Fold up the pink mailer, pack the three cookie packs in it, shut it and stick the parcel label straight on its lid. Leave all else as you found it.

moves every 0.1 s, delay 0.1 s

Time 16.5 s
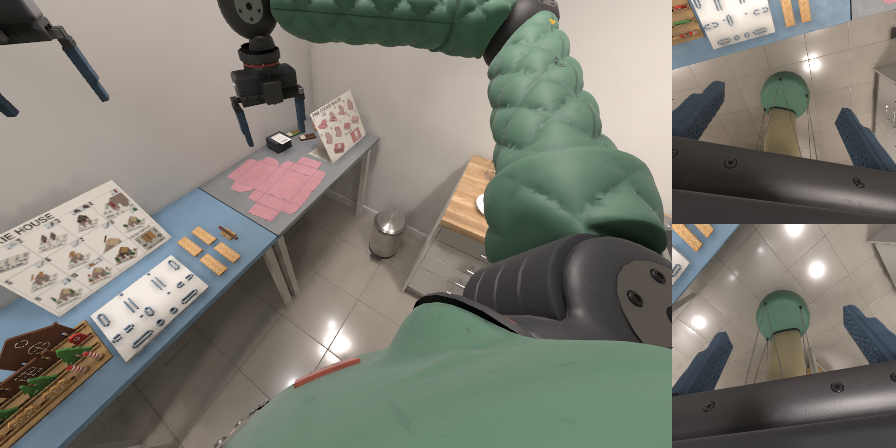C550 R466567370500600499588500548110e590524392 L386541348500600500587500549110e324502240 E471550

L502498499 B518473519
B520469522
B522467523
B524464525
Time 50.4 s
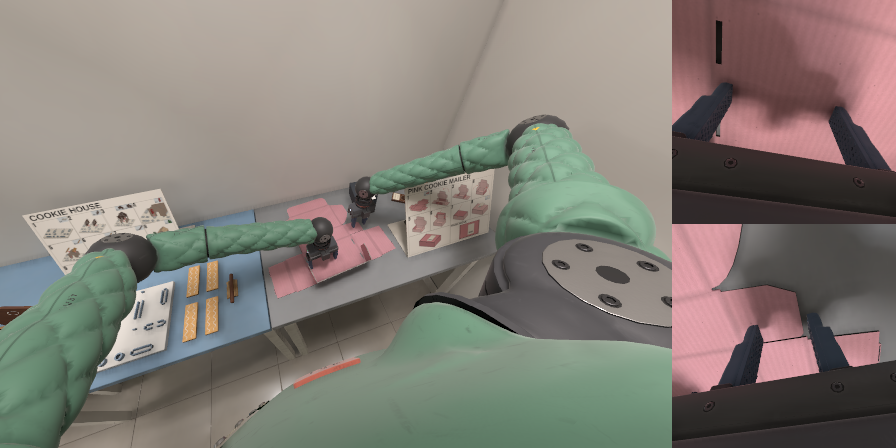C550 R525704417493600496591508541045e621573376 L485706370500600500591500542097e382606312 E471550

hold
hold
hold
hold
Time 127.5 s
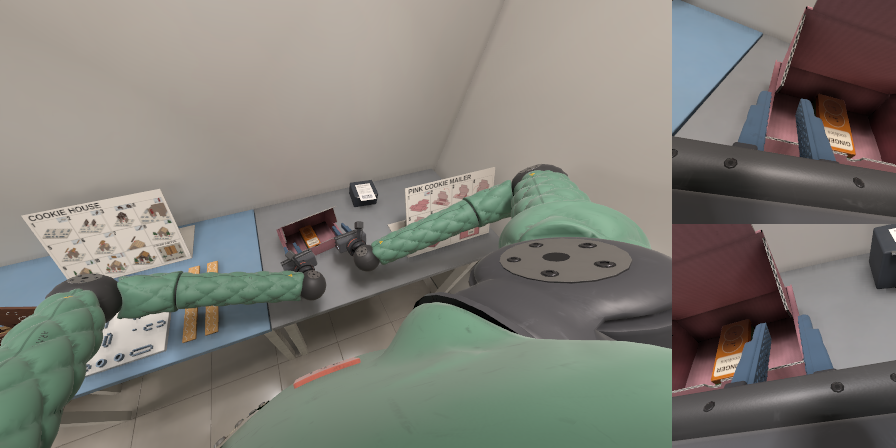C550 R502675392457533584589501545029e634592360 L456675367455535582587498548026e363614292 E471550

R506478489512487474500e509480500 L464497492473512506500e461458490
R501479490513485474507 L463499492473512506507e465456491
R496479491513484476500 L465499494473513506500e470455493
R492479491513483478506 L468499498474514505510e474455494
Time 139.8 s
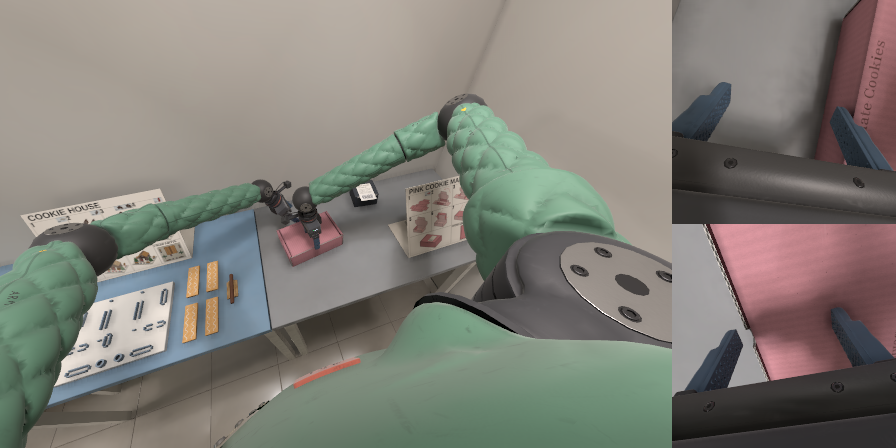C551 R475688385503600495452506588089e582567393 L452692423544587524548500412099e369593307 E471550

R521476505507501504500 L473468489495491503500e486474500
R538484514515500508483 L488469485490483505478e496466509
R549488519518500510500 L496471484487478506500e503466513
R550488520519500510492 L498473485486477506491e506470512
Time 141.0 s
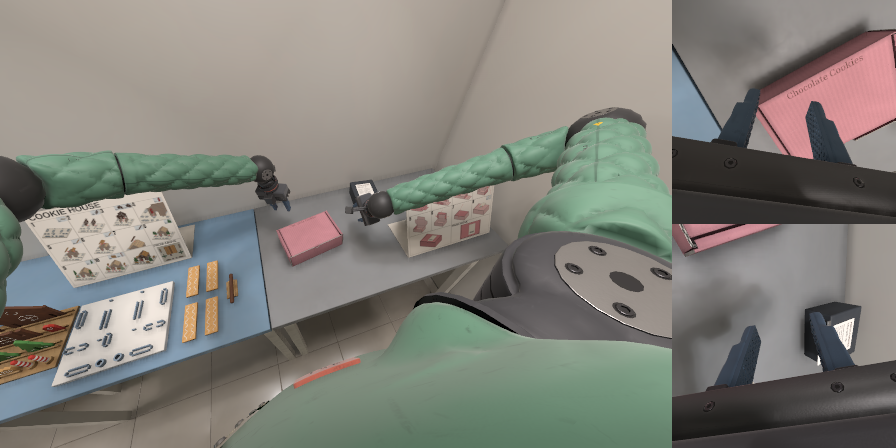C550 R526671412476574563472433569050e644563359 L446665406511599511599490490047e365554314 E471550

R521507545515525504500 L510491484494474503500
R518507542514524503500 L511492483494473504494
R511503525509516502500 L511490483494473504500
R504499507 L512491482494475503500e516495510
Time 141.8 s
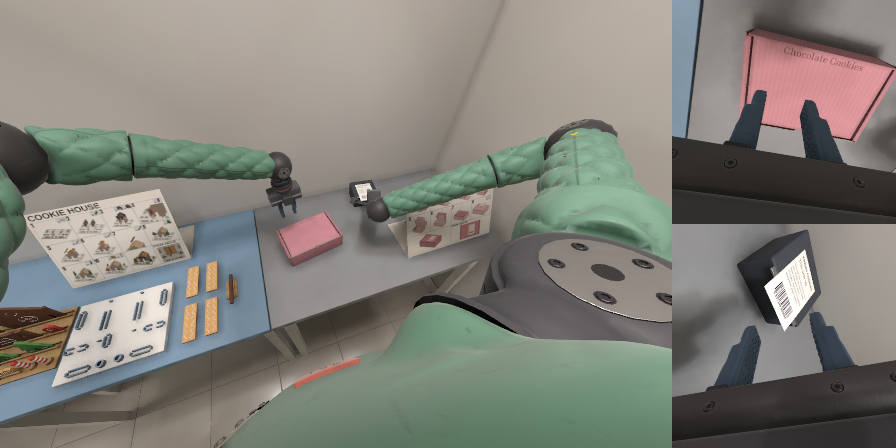C551 R536675430498557582499418557050e637570363 L453660396500600500588500547035e371546318 E471550

hold
hold
L500499499
R499498498
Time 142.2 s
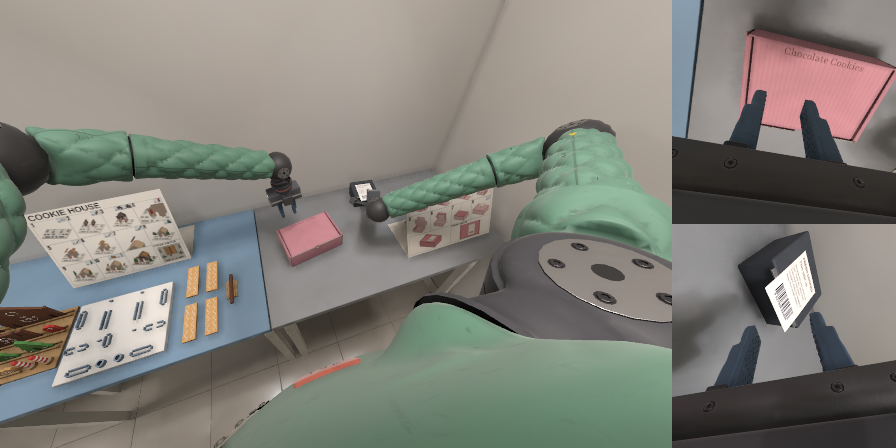C551 R536675430498557582499418557050e637570363 L454661396500600500588500547035e372547318 E471550

hold
hold
hold
R500505504506500500494 L499499499
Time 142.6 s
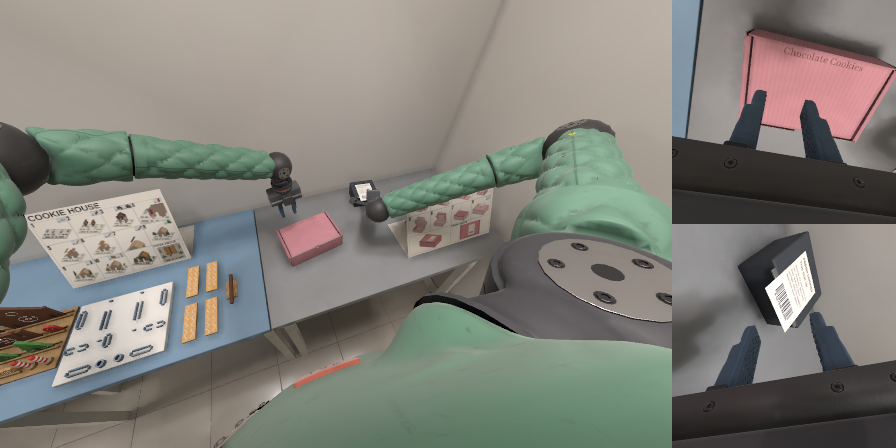C551 R535675430498557582499418557050e637570364 L453661396500600500588500547035e371547318 E471550

R500512509511500500489
R500515510513500500500
R500515509514500500484e479519512
R500514509514500500500e478519512
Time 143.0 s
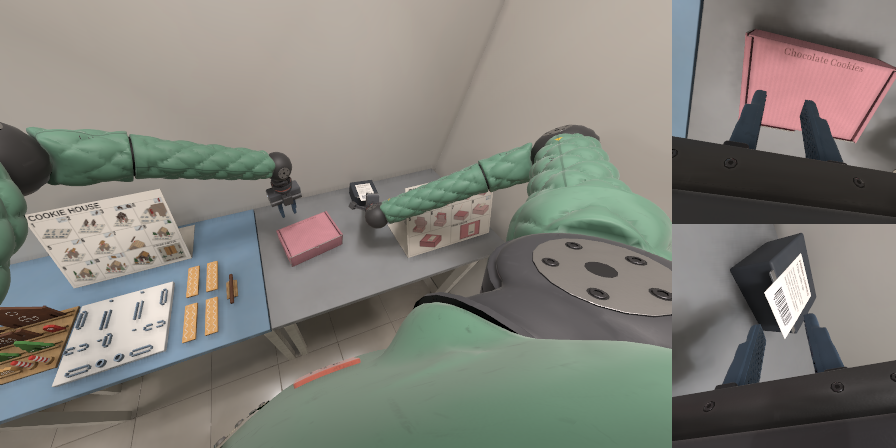C551 R535681434498544590499410544033e631576367 L453661396500600500588500547035e372547318 E471550

R500513510513500500496
R500510513508500500500
R499506517
R500504517
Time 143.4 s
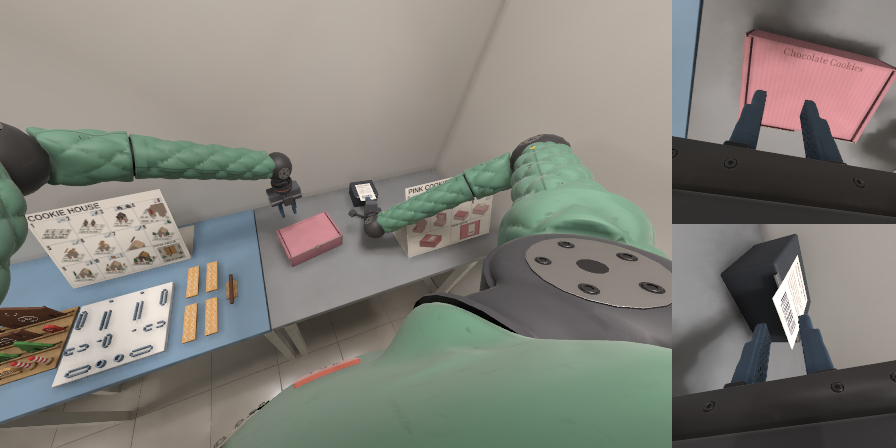C551 R535686440498530595499405530029e625582369 L453661396500600500588500547035e372547318 E471550

R499501511500500500471
R500499506
R500498502
R500498501
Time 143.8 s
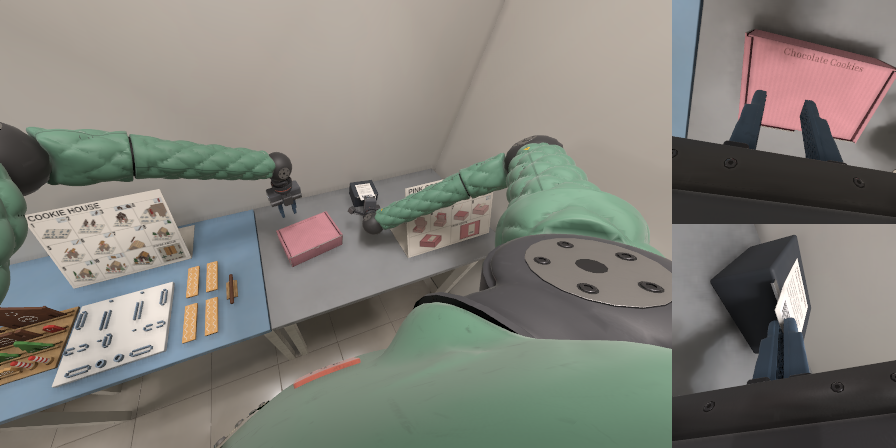C551 R535687445498530595499405530002e625582370 L454661396500600500588500547035e372547318 E471550

R500498501
R500499501
hold
hold
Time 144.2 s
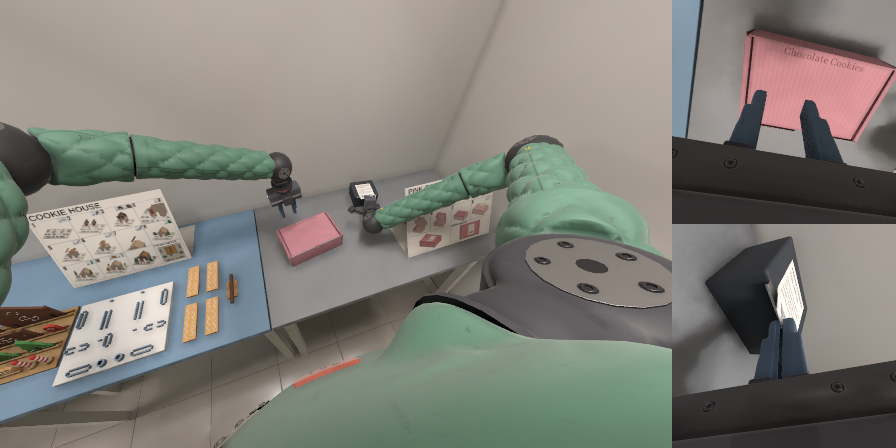C550 R535686445498529596499404529001e625582371 L454661397500600500588500547035e372547318 E471550

R500498501
R500495502
R500490502e498495503
R500485501e500493502
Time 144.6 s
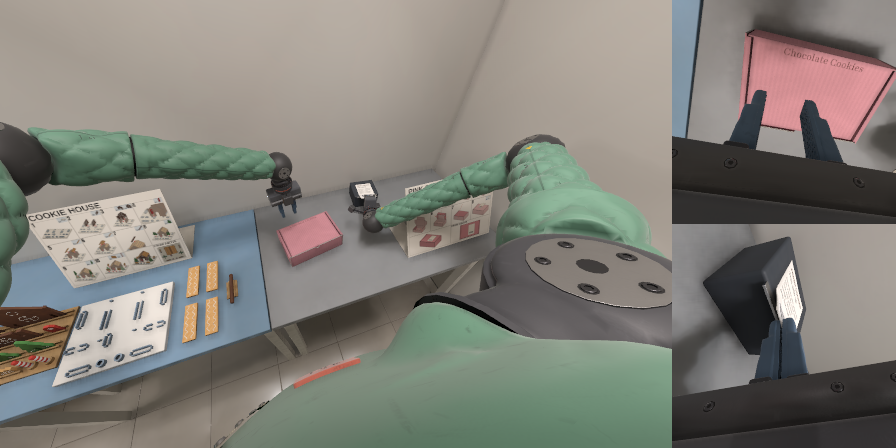C551 R535685446498530595499405530000e625581370 L454661396500600500588500547035e372547318 E471550

R500479497e503492500
R499475491
R496473476500497500500
R490474462500493500500
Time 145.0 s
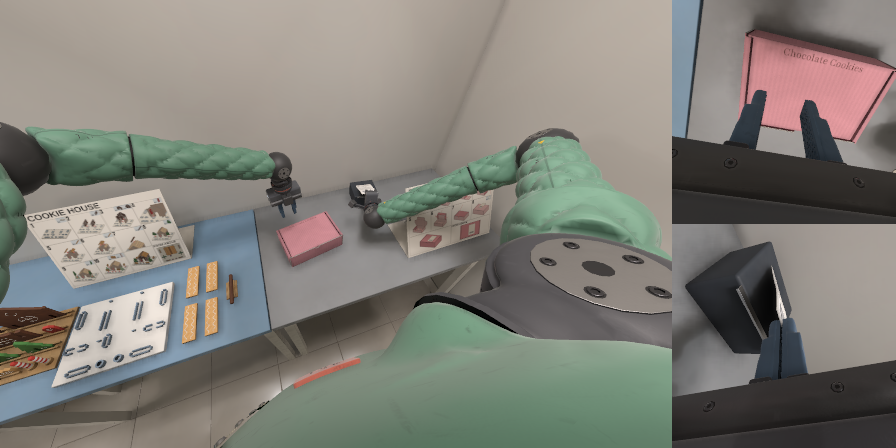C551 R534676441496531595499405531000e630576367 L454661396500600500588500547035e372547317 E471550

R483482454500488500500
R476490451500483500500e507496495
R473496451500481500500
R471497452501482500500
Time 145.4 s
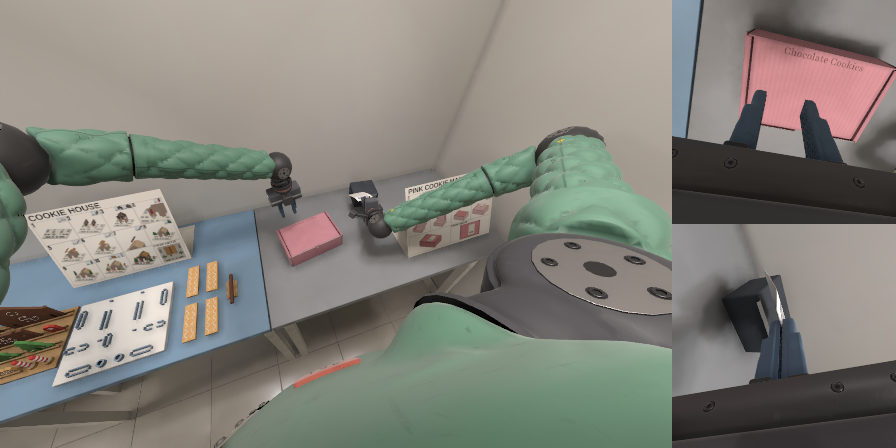C551 R525670422476531592492405530000e636574364 L453661396500600500588500547035e371547318 E471550

R469498453501484500500
R465498455500486500500e489506508
R460499462500492499500e475512517
R455500468501497499500e463520523
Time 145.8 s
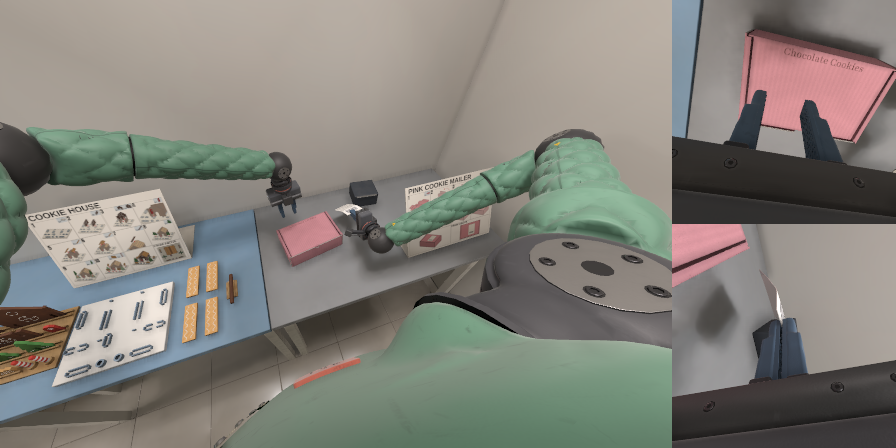C551 R511670404460531586486405528000e632577366 L453661396500600500588500547035e371547318 E471550

R451500474501502499500e453525527
R452500478501504498500e448527526
R450500478501505498500e443528525
R452500478501506499500e443529521
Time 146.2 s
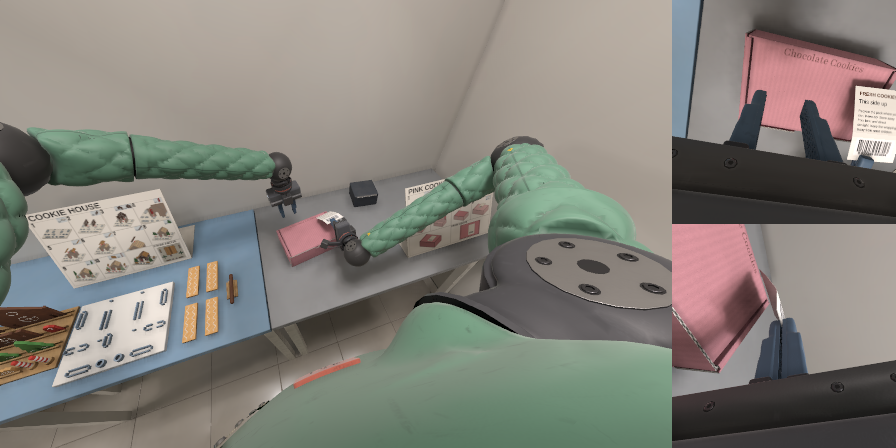C551 R490671394464531588485405527000e612588376 L454661396500600500588500547035e372547318 E471550

R453499478501506499500e443527518
R457499480501505498500e445525513
R471498486501503499500e464516508
hold
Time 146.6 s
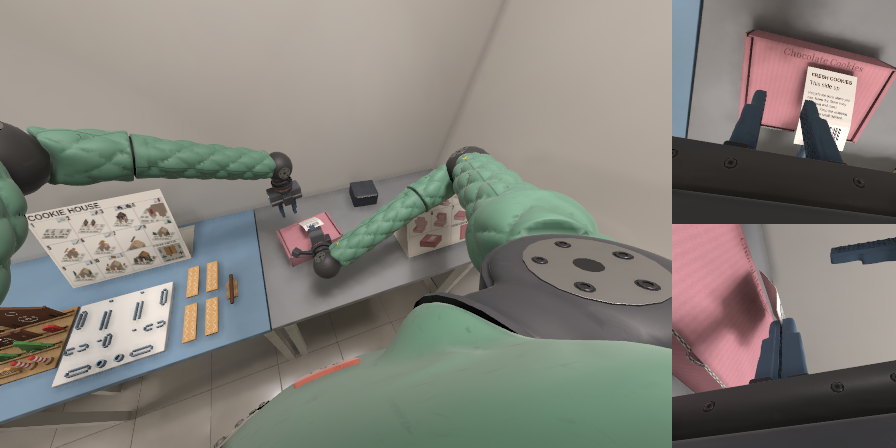C551 R473671386471530591485405527000e592598382 L454661396500600500588500547035e373547318 E471550

R500499499
hold
R500500499 L502501500
R499508499 L510512505
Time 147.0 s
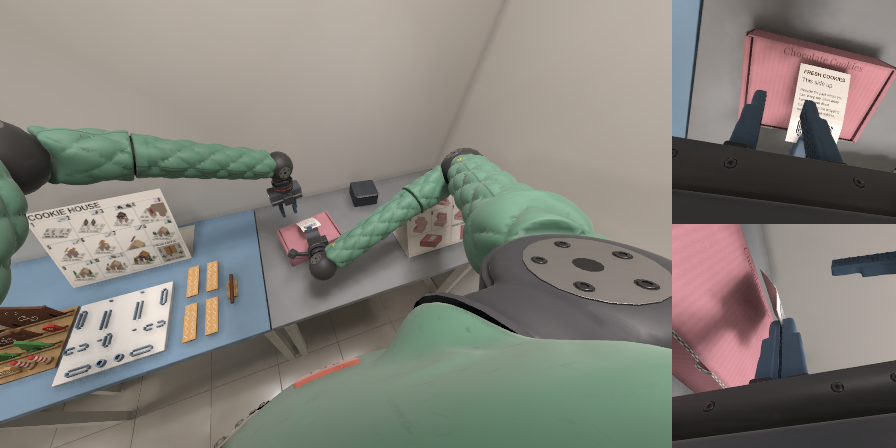C551 R473671386471530591486405527000e591598382 L454661396500600500588500547035e373547318 E471550

R498516499500499500500 L520525511
R500519497 L526532514e534535518
R502518494 L524534513e534533516
R503517492 L517538508e528536511
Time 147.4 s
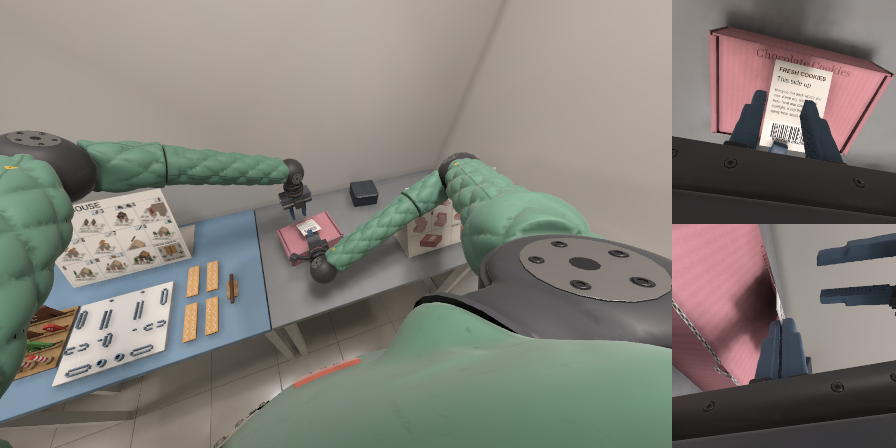C551 R473680386470530591486405527000e590602380 L464675402500600499588500547035e384558324 E471550

R502514492 L508538503e522535507
R500510494 L502527499
R500508496 L499515498
R500504498 L499508498
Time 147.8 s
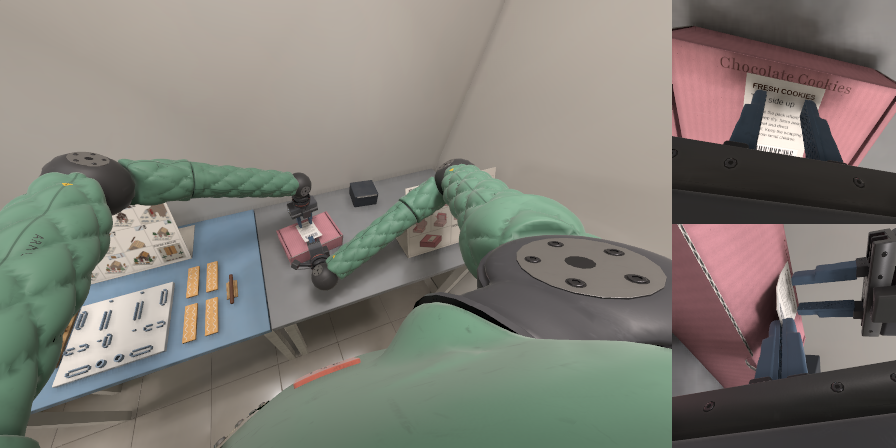C551 R474685384470530591486405527000e588606379 L466687403500600500588500547035e389567326 E471550

L500506498
hold
hold
R500497499500500500510
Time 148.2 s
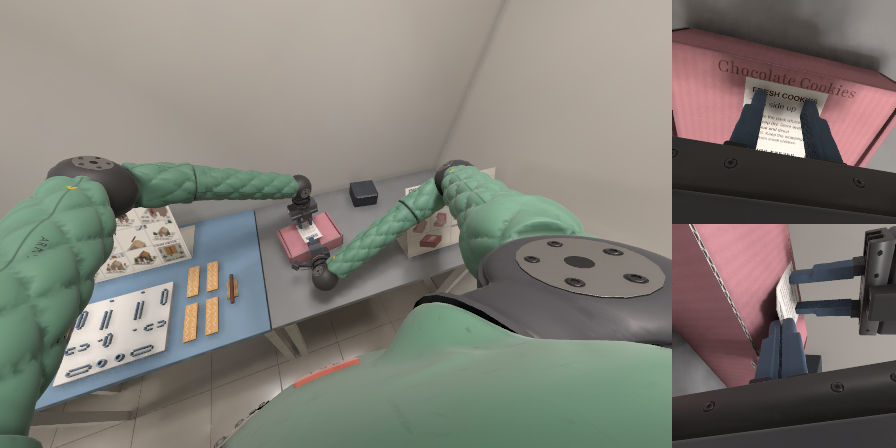C550 R474686384470530591486405527000e588606380 L466688404500600500588500547035e389568326 E471550

R501495497500500500509
R504496490e500499501
R509498481e503500500
R514501478499495501500e514497497
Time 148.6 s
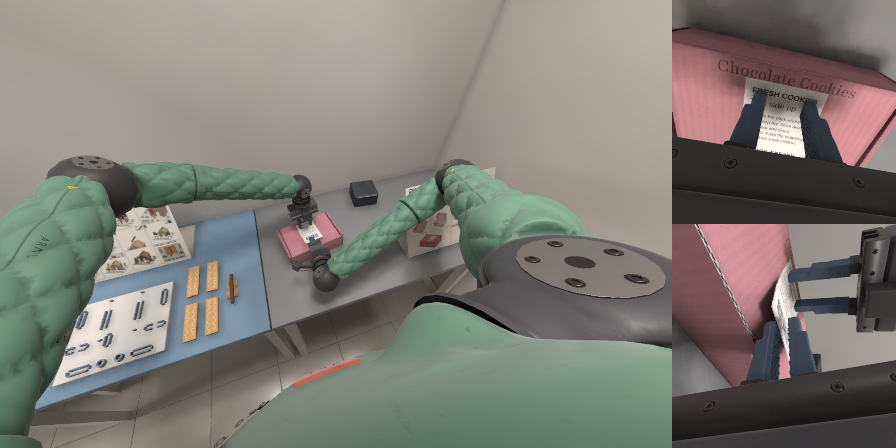C551 R476685380470530590486405527010e589606380 L466688404500600500588500547035e389568326 E471550

R516506479497489502500e524491495
R513515485496489502500e520493496
R510524491496492501500e511499496
R501517500498495501500e502500499 L500502499
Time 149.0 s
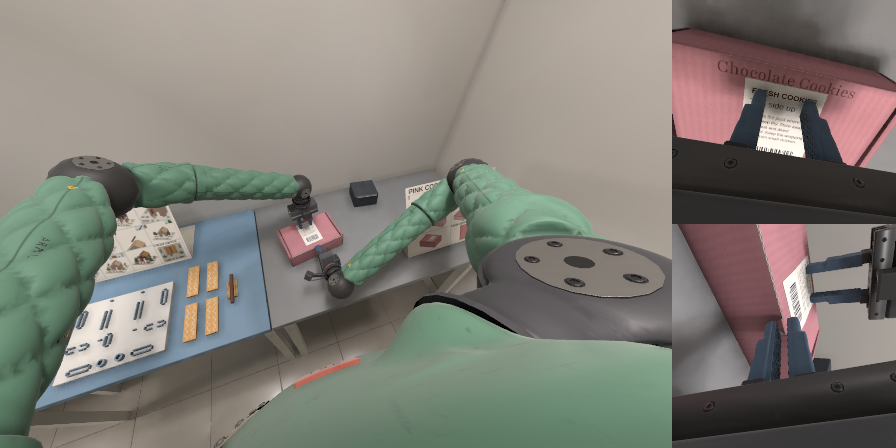C550 R481691375457533584484406530008e597604378 L466688404500600500588500547035e389568326 E471550

R496505506
R496499505
hold
hold
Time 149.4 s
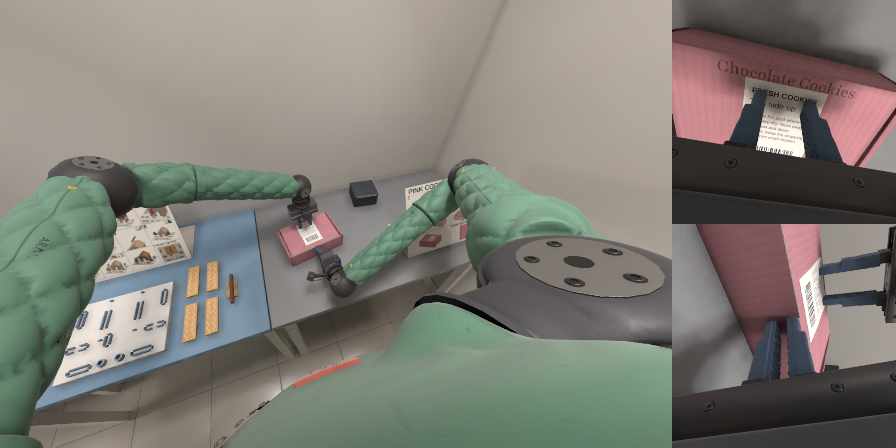C550 R480693376455534583484406530008e597604378 L466688404500600500588500547035e389568326 E471550

L501502497
L504501491
L508501484
L510501480
L510501479
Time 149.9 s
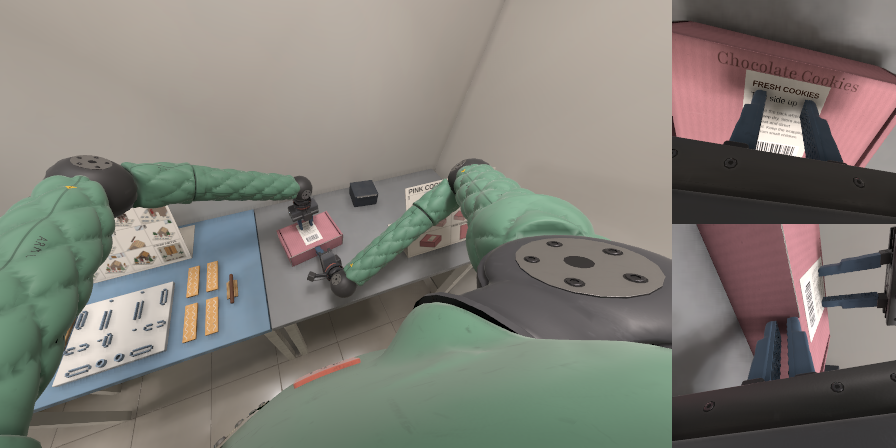C551 R481693376455534583484406530008e597604377 L468689401500600501588500547035e388567326 E471550

L509501480
L509501480
L509500481
L509501480
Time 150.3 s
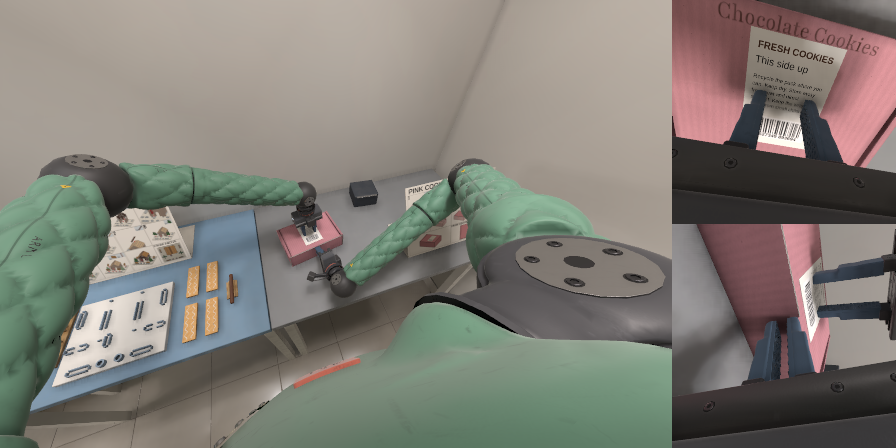C551 R480693376455534583484406530008e597604377 L472689393500600501588500547035e387567325 E471550

L509501481
L509501481
L509501481
L508500482
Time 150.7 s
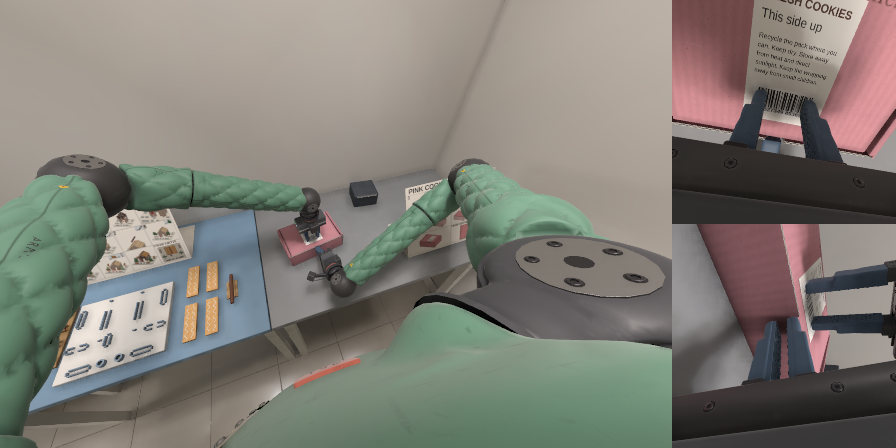C551 R480693376455534583484406530008e597604377 L476689386500600501588500547035e386567325 E471550

L505500488
hold
hold
L500500499
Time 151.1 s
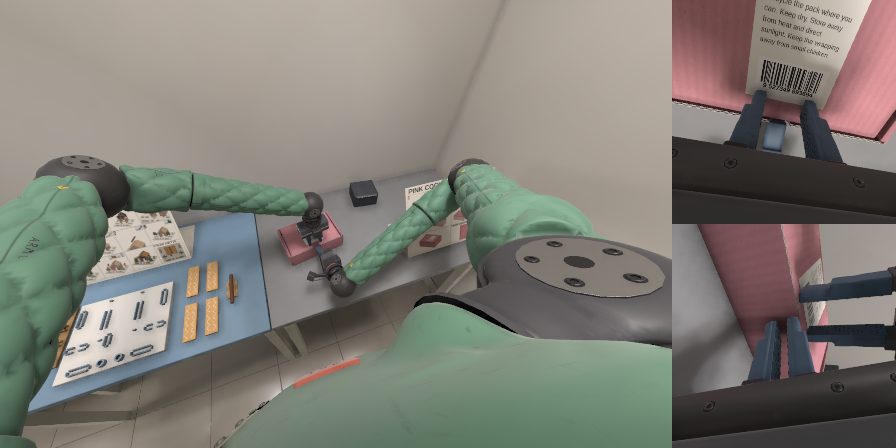C551 R480693376455534583484406530008e597604378 L477689382500600500588500547035e386567325 E471550

R501497498499500499512 L499497498500499500512
R509487492494500497500 L493480495e495491499
R519475488489500494517 L485462492499499499519e483478494
R527471496486500494500 L473458485e472473488
R529473510486499495511 L463466477500500500508
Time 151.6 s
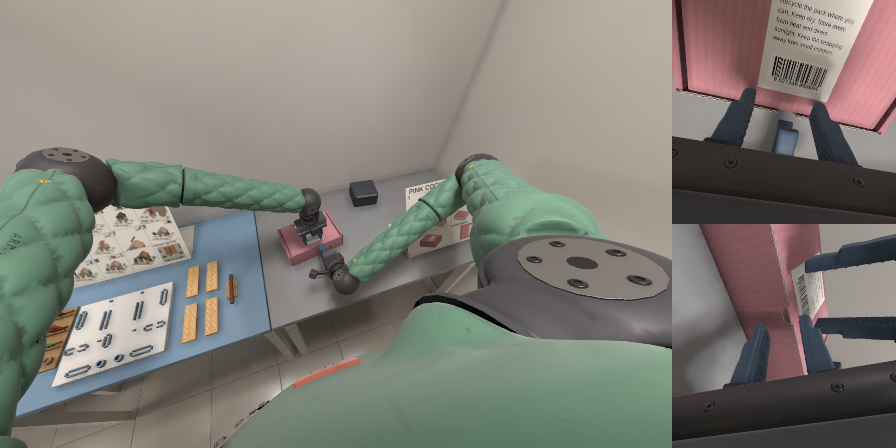C551 R486686373457545578479411540033e607593376 L473680379500600500588500548054e378557321 E471550

R529477520486499496500e544453491 L460472474
R529478525487499497511e542453487 L459472476500500500507
R530479528487499497500e542456483 L458473476
R530480528487499497511e539460481 L459473475499500500508
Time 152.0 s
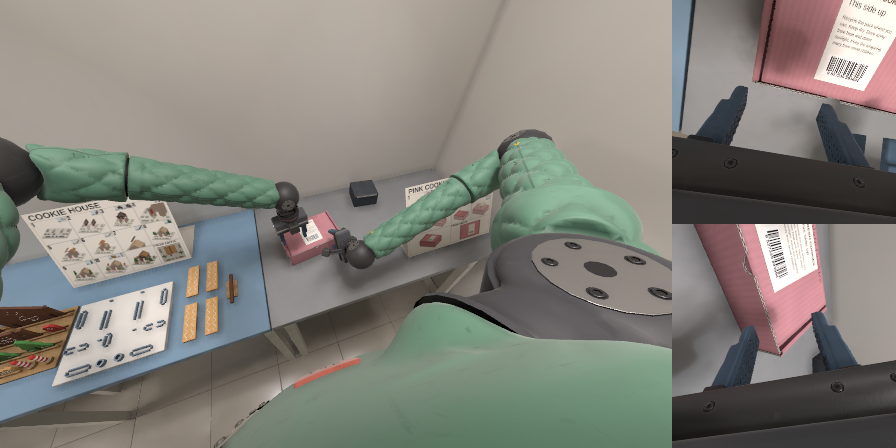C550 R499677383460562567474422557055e627574371 L456667370500600500588499548069e361546311 E471550

R529479526487499497500 L460473475
R529479526487499497511 L463475476
R529479526487499497500 L476484484
R527480523488499498500e524483479
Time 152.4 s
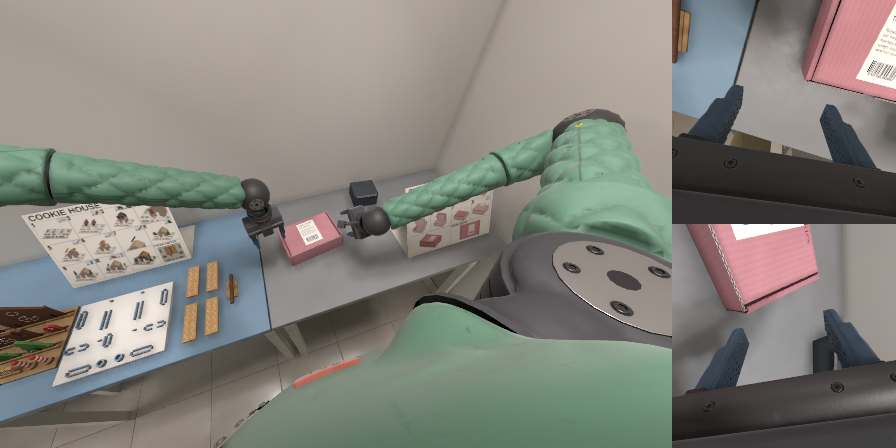C550 R512668396462576553470436571077e643560360 L440657360501600500588500548077e348539298 E471550

R517487515493500499500e514495487 L499499499
Re502500499
R500499499
hold
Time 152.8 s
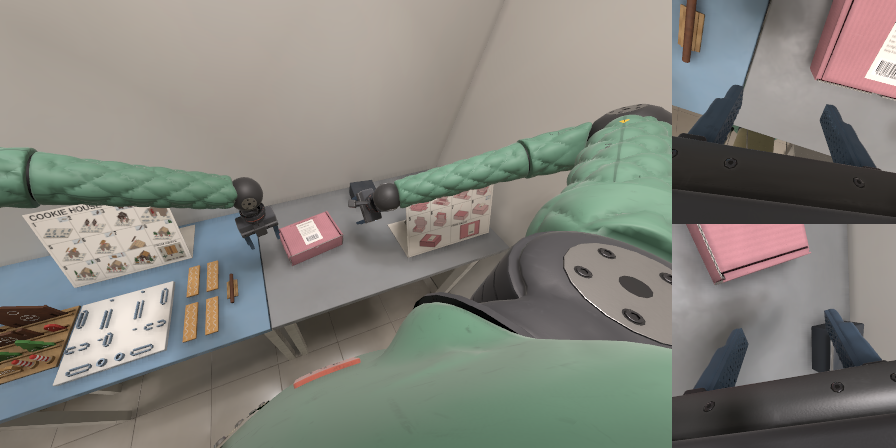C550 R518664401462581545469443576077e647559356 L439656360500600499588500548077e347539299 E471550

R499498497500500500500
hold
R500498498 L501498497
L501498497
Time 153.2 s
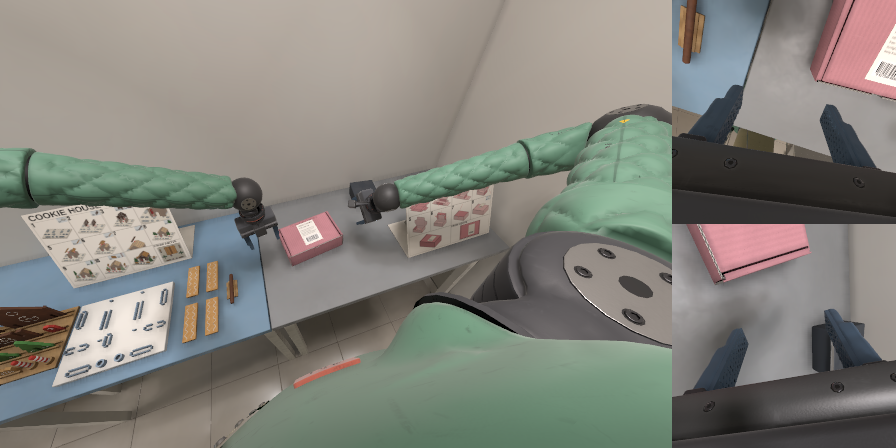C550 R518664401462581545469443576077e648559356 L439657360500600499588500548077e348539298 E471550

hold
hold
hold
hold
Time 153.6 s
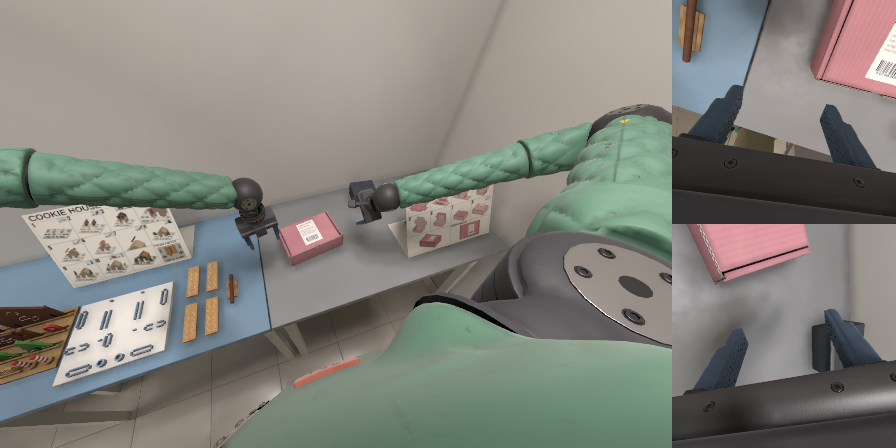C550 R518664401462581545469443576077e647559356 L439656360500600499588500548077e347539298 E471550

hold
hold
L500498498
hold
